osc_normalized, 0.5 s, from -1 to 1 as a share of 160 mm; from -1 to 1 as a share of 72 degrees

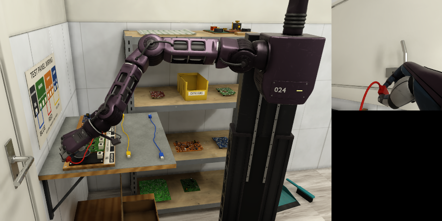R 313 -711 983, -23 -55 -80, 87 -48 7, 6, tips 11 26 105, 13 52 105, 5 37 56, -8 35 50, -18 35 44. Base. Camera 977 -327 1434, -92 -10 -37, -11 99 2

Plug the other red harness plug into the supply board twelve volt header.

[-0.008, -0.013, -0.006, 0.000, 0.000, 0.000, 1.00, 0.000, 0.000, 0.000, 0.000, 0.000, 0.000, 0.000, 0.000, 0.000, 0.000, 0.000, 0.000, 0.000, 0.000, 0.000, 0.018, 0.062, 0.021]
